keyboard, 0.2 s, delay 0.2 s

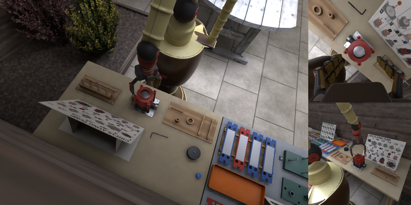R 17 782 441, -2 100 -1, -92 -2 -40, 115. Base. Camera 1756, 8 91 42, 100 -8 0

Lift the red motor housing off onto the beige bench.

> d1 f3 s4 e15
